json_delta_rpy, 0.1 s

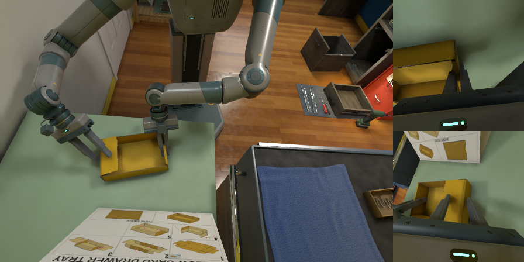R 535 -473 860, 48 44 -76, 1 -87 -50, 50. L 533 -241 801, 48 1 -87, -1 100 1, 9. Base. Camera 872 -250 1583, -47 18 -87, 21 97 9

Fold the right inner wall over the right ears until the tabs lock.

{"left": {"grip": 0.00}}
